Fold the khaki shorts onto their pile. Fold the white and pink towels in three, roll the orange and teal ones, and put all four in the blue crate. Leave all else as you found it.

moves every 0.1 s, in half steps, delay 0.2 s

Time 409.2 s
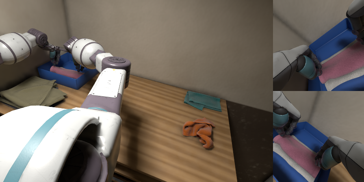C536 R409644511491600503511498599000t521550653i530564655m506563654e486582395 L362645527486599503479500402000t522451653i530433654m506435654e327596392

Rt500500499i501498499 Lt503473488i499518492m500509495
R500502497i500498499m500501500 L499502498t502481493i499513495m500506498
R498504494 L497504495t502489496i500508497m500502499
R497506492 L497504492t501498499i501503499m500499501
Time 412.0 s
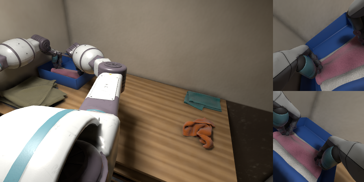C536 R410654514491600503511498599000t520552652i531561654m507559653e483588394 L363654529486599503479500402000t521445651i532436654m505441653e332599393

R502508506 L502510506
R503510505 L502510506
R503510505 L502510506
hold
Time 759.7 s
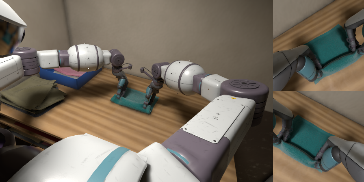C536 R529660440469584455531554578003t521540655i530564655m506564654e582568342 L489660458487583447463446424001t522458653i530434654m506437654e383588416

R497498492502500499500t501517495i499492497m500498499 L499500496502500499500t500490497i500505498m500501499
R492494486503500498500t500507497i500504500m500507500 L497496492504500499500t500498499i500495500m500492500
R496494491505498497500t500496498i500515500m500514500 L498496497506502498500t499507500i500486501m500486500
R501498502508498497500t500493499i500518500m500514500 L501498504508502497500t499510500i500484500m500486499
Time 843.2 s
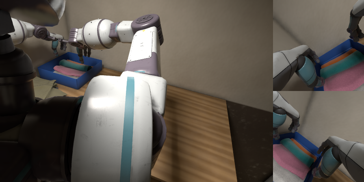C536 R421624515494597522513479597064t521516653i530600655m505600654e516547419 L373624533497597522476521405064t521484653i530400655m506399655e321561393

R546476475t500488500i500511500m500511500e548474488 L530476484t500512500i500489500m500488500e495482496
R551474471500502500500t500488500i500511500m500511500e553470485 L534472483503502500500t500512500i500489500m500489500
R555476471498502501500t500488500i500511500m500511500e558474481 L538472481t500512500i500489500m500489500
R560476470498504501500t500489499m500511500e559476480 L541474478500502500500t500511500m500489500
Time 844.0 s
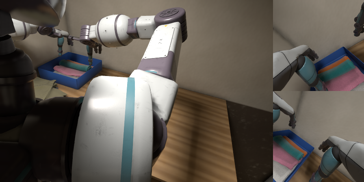C536 R441615504494597522516479596118t521489652i530627654m505628654e537538413 L388615526497597524474522406119t521512652i530373654m505372655e320555392

R560482470500506497500e552480473 L550482474500504497500
R561484469500506497500e552486473 L552484473500506497500
R561488469500506497500e549486473 L553486475500506497500
R561488469500506497500 L553488475500508497500
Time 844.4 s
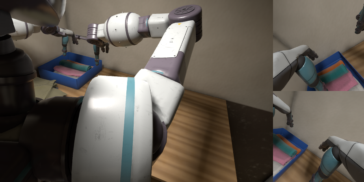C536 R454611497496597523519478596119t521486652i530629654m505630654e549534408 L398611521499597525472524407119t522514652i530370654m505370655e320553392

R561486469499506496500 L555486474502508496500
R563488468499506496500 L554488472502508496500
R562488466502508496500e546488468 L555490471500508497500
R562490466502508496500e545486466 L554492472500506497500
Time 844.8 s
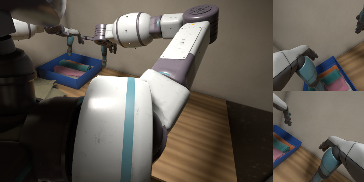C536 R467608491499597524523476594119t521486652i530629654m505630654e560532402 L410608515503596526467526409119t522514652i530370654m505370655e321553392

R560492467499506496500e545492466 L556492472500506497500
R560498467499506496500e545496466 L555496471499508496500
R560496467500508497500e543494464 L555494474500508497500
R562496466500508497500 L552496473500506497500
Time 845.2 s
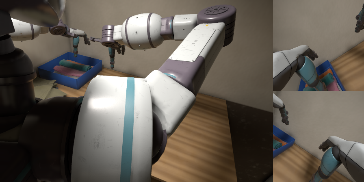C536 R479606484502597526527475593119t521486652i530629654m505630654e570530394 L420607510506596527464527411119t522514652i530370654m505370655e322552394

R561496464500506497500 L552498470500506497500e511498509
R559496463500506497500 L554496469500506497500e514496510
R559498463499508496500 L555496471500506497500e514498510
R558498464500508497500 L552498470500506497500e514500510
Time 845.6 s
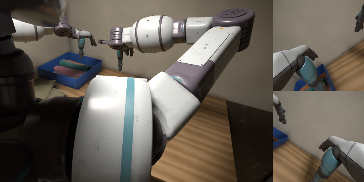C536 R492605478505596527531473591119t521486652i530629654m505630654e580530386 L431606504509596527460528413119t522514652i530370654m505370655e325552396

R559500463499508498500 L551502471500508497500e515502511
R559498463499508498500 L552498470500508497500e515502511
R559498463499506496500 L554498469500506497500e519502513
R555498464500506497500 L551498471502506499500
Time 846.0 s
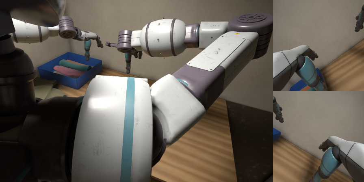C536 R506605469508596527536472589119t521486652i530629654m505630654e589531377 L444605497512595527456530415119t522514652i530370654m505370655e328552398

R550498467500506497500 L548498474502506499500
R540500474499506498500 L538498478499504498500
R532502480499506498500e517506476 L529500482499504498500
R521502488e512498482 L517502490
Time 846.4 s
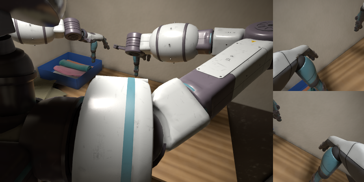C536 R517604462511596527539471587119t521486652i530629654m505630654e598534368 L454605492514595527453531417119t522514652i530370654m505370655e331553400

R511500492 L511502495
L505502497
R502500499
R500500500
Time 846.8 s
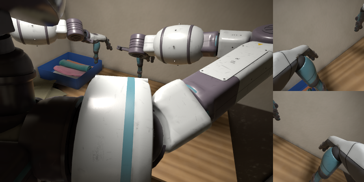C536 R522605459512596527541471586119t521486652i530629654m505630654e601535363 L458605489515595527452531418119t522514652i530370654m505370655e333553402

hold
hold
hold
hold
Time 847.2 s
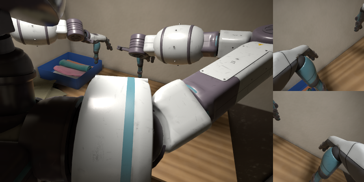C536 R522605459512596526541471587119t521486652i530629654m505630654e601535363 L459605489515595527452531418119t522514652i530370654m505370655e333553402

hold
hold
hold
hold
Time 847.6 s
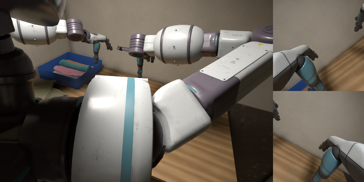C536 R522605459512596526541471587119t521486652i530629654m505630654e601535363 L459605489515595527452531418119t522514652i530370654m505370655e333553402

hold
hold
hold
hold
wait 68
done
